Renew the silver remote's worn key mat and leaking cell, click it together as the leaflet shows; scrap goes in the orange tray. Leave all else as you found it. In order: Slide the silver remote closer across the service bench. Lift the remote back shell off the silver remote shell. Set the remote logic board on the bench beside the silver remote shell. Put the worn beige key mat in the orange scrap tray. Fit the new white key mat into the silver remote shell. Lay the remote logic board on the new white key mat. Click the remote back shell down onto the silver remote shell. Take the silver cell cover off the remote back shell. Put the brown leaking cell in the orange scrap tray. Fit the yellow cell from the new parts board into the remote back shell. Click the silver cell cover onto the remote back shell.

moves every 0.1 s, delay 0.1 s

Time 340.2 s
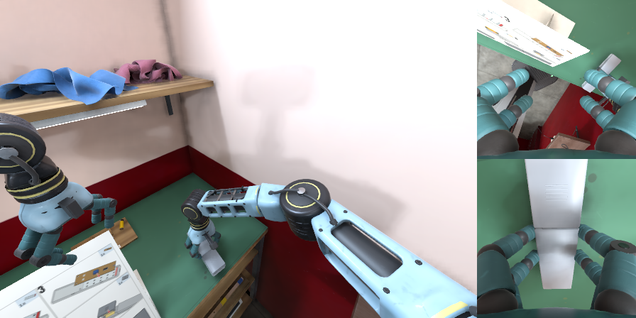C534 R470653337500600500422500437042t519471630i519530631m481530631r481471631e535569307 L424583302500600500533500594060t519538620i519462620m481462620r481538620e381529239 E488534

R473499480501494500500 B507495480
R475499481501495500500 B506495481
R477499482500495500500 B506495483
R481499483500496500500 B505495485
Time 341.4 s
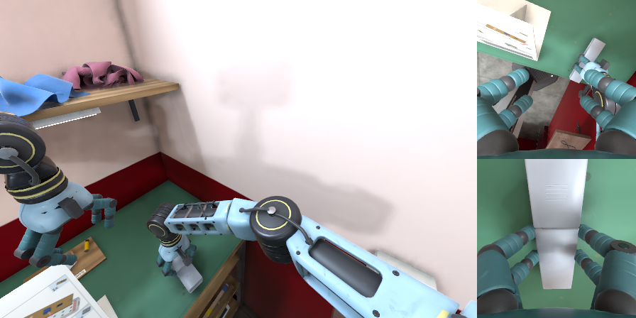C534 R452653325499600500430499428042t519471630i519530631m481530631r481471631e520572299 L424583302500600500533500594060t519538620i519462620m481462620r481538620e381529239 E488534

hold
E505502
E526510
E558522
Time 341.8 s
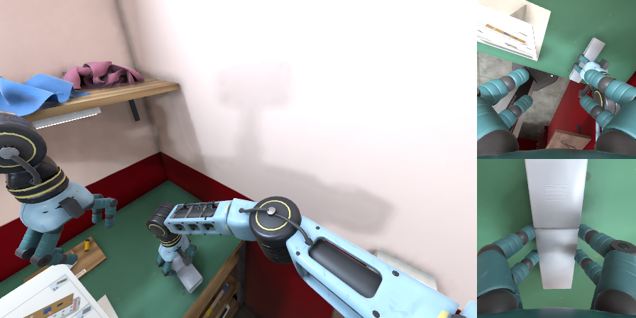C534 R452653325499600500430499429042t519471630i519530631m481530631r481471631e520572299 L425583302500600500533500594060t519538620i519462620m481462620r481538620e381529239 E488534

E592536
E616545
E623548
Rt500528489 E612543
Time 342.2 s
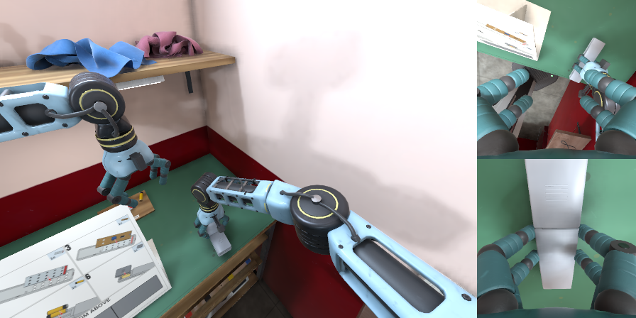C541 R485650336499600500411499454042t519471630i519530631m481530631r481471631e541569290 L452580323500600500561500579060t519538620i519462620m481462620r481538620e391527277 E507541

E584533
hold
hold
hold
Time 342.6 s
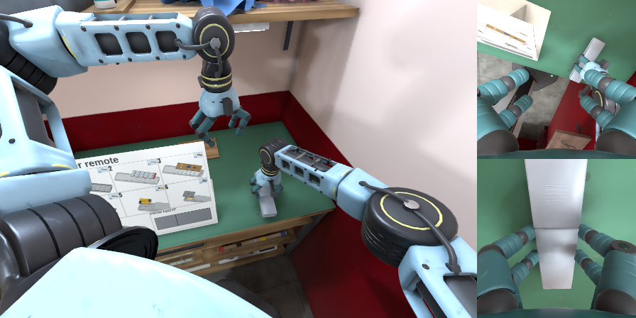C550 R528647335499600500400499492042t519471630i519529631m481529631r481471631e562566271 L492577336500600500587500549060t519538620i519462620m481462620r481538620e418524317 E530550

hold
hold
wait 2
R500503498 L504506505499500500500
R500507498 L509515513498501500500
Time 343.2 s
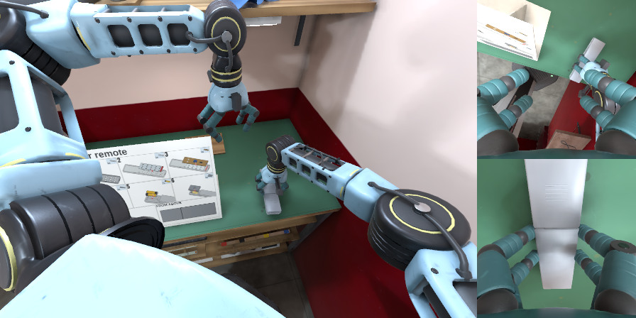C551 R531647335499600500400499495042t519471630i519529631m481529631r481471631e563566269 L495576336500600500588500547060t519538620i519462620m481462620r481538620e421523319 E531550

R501507498 L516528524496502500500
R501504499 L522540531495503500500
L527550533494504499500
L529558531494505499500
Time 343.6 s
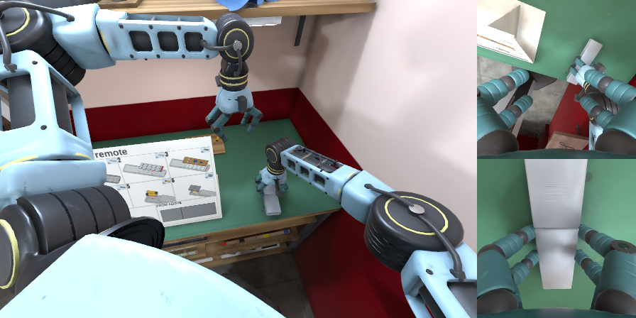C551 R531649335499600500400499495042t519471630i519529631m481529631r481471631e562568269 L499584343500600496589502545060t519538620i519462620m481462620r481538620e427524323 E531550

R500499498 L529563526494507498500e543522521
L530566520494508498500e545526519
L530568514494510497500e546531517
L531569509494512496500e546536514
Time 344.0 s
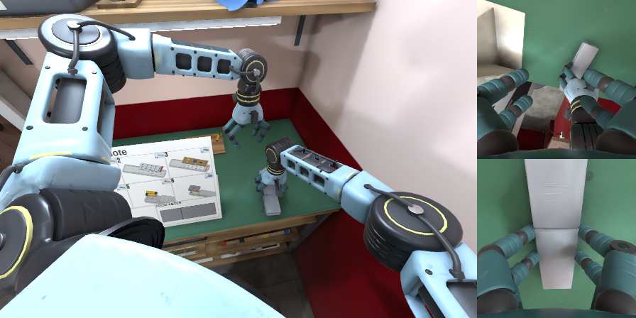C551 R531649335499600500400499495042t519471630i519529631m481529631r481471631e562568269 L509603352499599487592506539060t519538620i519462620m481462620r481538620e440530330 E531550

L532568503494514496500
L533567499494515495500
L534563495494516495500
L533558493495516494500
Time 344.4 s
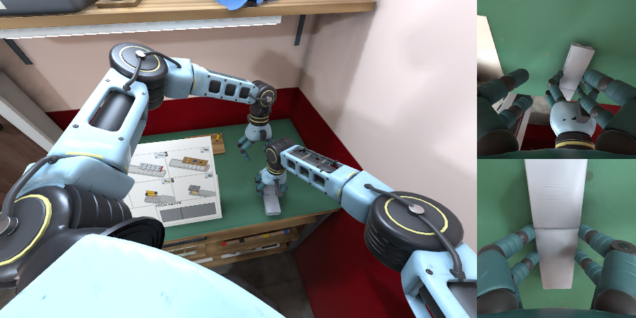C551 R531649335499600500400499495042t519471630i519529631m481529631r481471631e562567269 L519625354500598479597505525060t519538620i519462620m481462620r481538620e455542333 E531550

L528548493496514495500
L522536493498511496500
L513522495499507497500
L507510496
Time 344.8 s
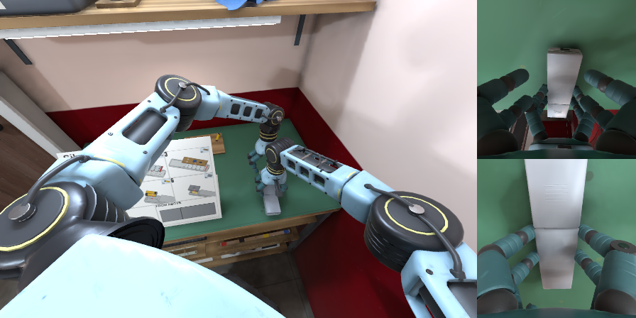C551 R531649334499600500400499495042t519471630i519529631m481529631r481471631e562567269 L528641353500596473600502509060t519538620i519462620m481462620r481538620e467555332 E531550

hold
L501500498
hold
hold
hold
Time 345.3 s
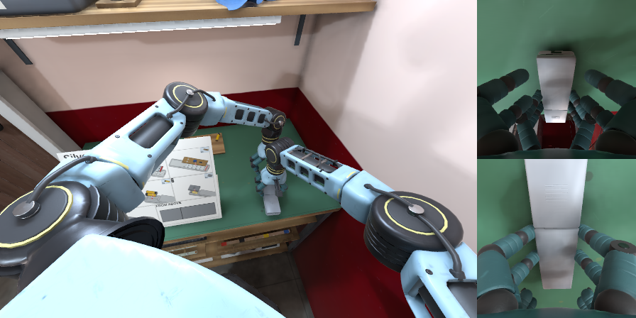C551 R531649335499600500400499495042t519471630i519529631m481529631r481471631e562567269 L530644352501596472600500505060t519538620i519462620m481462620r481538620e469558331 E531550

hold
R501499497 L500498499
hold
hold
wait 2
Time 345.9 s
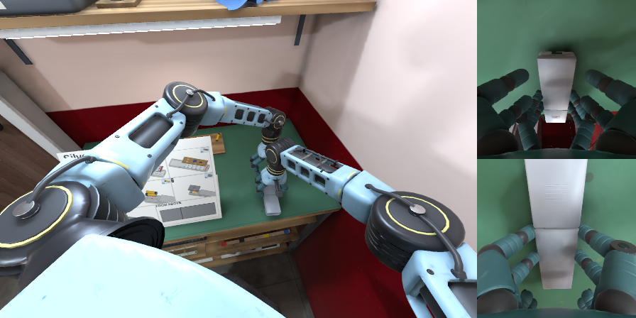C551 R531649334499600500400499495042t519471630i519529631m481529631r481471631e562567269 L530644352501596472600500506060t519538620i519462620m481462620r481538620e469558331 E531550

L501507496i500501499
R501498498 L501516495
L501522493
L500523492
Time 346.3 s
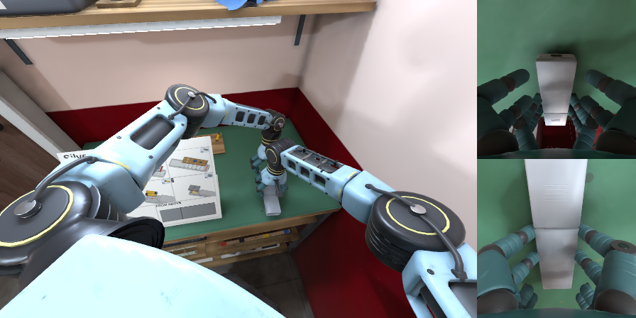C551 R531649334499600500400499495042t519471630i519529631m481529631r481471631e562567269 L530647352501596472600500506059t519538620i519463620m481462620r481538620e470559331 E531550

L500519493
L499516494
L500510497
hold
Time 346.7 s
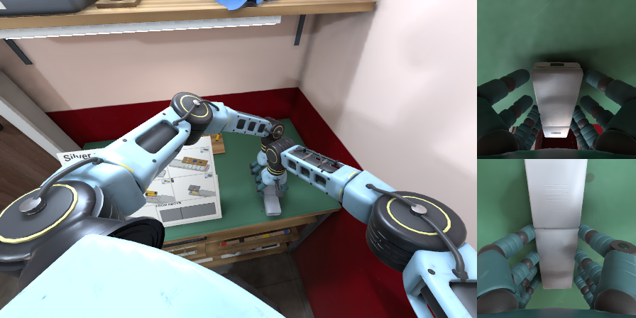C551 R531649334499600500400499495042t519471630i519529631m481529631r481471631e562567269 L530653350501596472600500505059t519538620i519463619m481462620r481538620e471563330 E531550

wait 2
L500500498
Lt500500499
Lt500488490i500512490m500512490r500488490
L500501498
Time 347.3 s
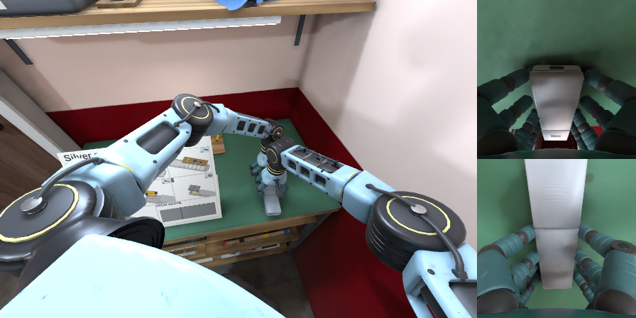C551 R531649334499600500400499495042t519471630i519529631m481529631r481471631e562567269 L530654350502596473600500505058t519538620i519463619m481462620r481538620e472564330 E531550

L500501499t500489491i500510491m500511490r500489490
L500501499t500497500i500505499m500504500r500496500
Lt500490496i500517493m500516495r500485496
L500501499t500482491i500528485m500527487r500474488
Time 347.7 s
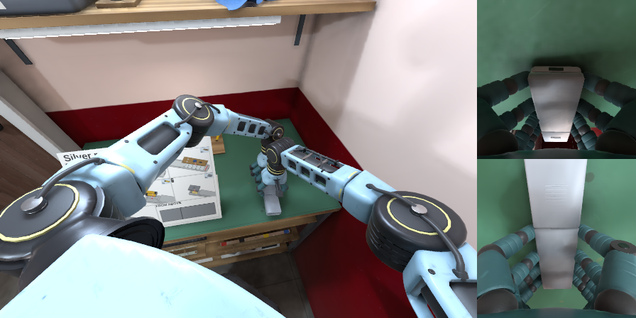C551 R531649334499600501400499495042t519471630i519529631m481529631r481471631e562567269 L530655350501596472600500505044t519530614i519469615m481469615r481530614e472564330 E531550

R500498498501500500500 L499501498499500500500t500479489i500531482m500530483r500471484
R500498498503500500500 L499501498497500500500
R500498498506500500500 L500500498494500499500
R500498498507500500500 L500500499493500499500
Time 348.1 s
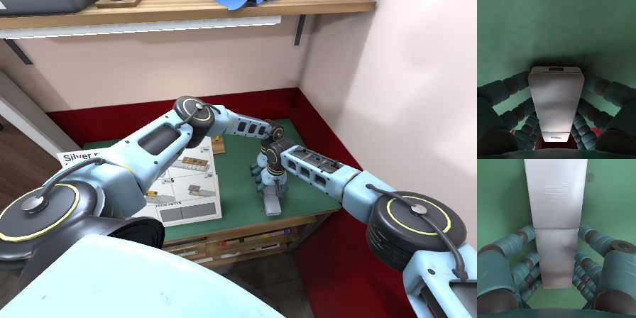C551 R531649334500600501400500495042t519471630i519529631m481529631r481471631e563567269 L530655350501596471600500505043t519529613i519470615m481470615r481529615e473565330 E531550

R500498497508500500500 L500500498492500499500t500481490
R500497497508500501500 L500501498492500500500
R500497497507500501500 L499501498493500500500
hold
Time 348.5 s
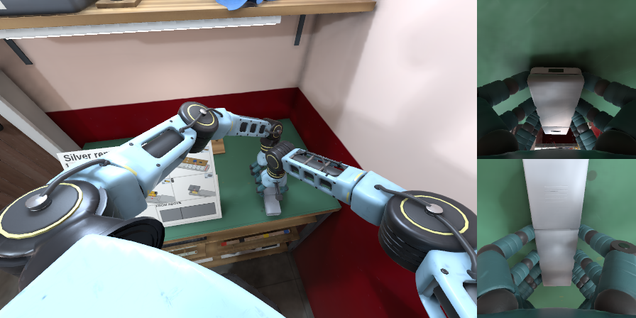C551 R531649334500600508400501495042t519471630i519529631m481529631r481471631e567566268 L530655350502593464600500505043t519529613i519470615m481470615r481529615e475568328 E531550

hold
hold
R500498498502500500500t500528490r500544477
hold
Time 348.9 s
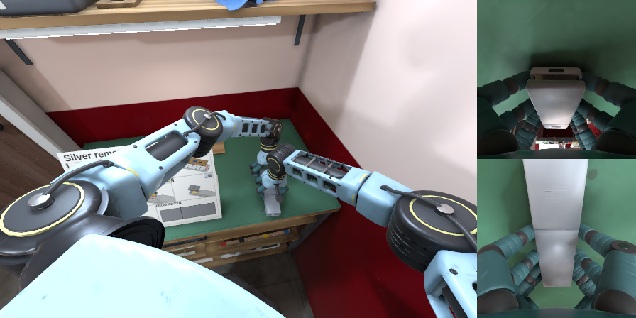C551 R531649334499599511400500495042t518471630i519529631m481529631r481471631e569565268 L530655350501592461600501505043t519529613i519470615m481470615r481529615e477569327 E531550

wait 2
L499500498t500485493i500524487m500524488r500478489
L499499498t500495498i500509497m500509497r500492497
L499498498t500502501i500498501m500498501r500502501
L499497498500500499500t500506504i500495504m500495504r500505504
R500496498499500500500 L499496499502500500500t500508506i500494506m500494507r500506507
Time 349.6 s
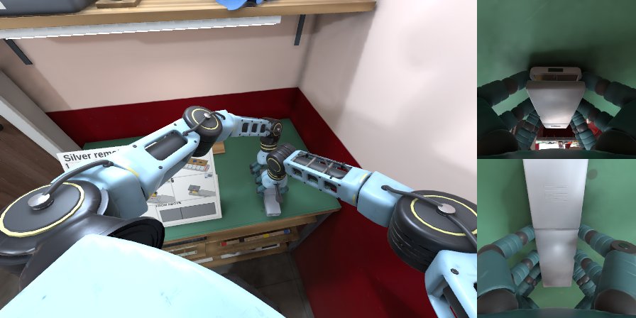C551 R531649334500599512400500495042t518471630i519529631m481529631r481471631e569565268 L530654350501592460600501505046t519530614i519468616m481468616r481531615e477569327 E531550

R500493499497500500500 L499495499505500500500
R500492500494500500500 L499494499507500500500i500495504m500498501r500502502
R500490500493500500500 L500493500508500500500i500495503m500500499
R500490500493500499500 L499492500507500500500t500501501i500498500m500500499r500501499
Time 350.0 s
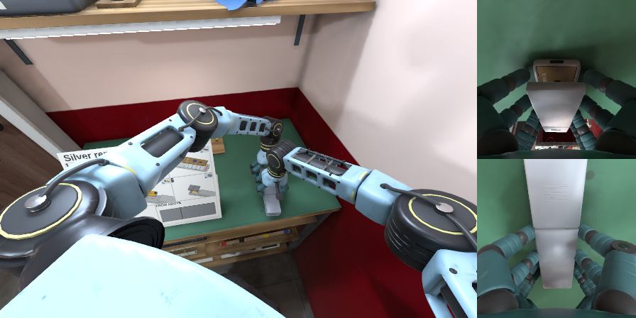C551 R531647334499600508400500495042t519471630i519529631m481529631r481471631e568565268 L530653350501594465600500505058t519538619i519463621m481463621r481536621e474567329 E531550

R500490499493500499500 L500489501507500500500i500500499
R500492499 L499483502m500499500r500502500
R500495498497500500500 L500475503
L499471504
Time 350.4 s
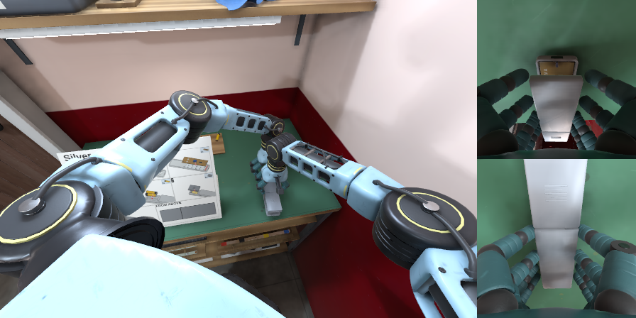C551 R531644334500600500400500495042t519471630i519529631m481529631r481471631e564565269 L530649351502596472600500505060t519538620i519462620m481463620r481537620e471562331 E531550

R502499498 L500471503
R511499499 L500479502
R524498500 Le503494500
R543498502
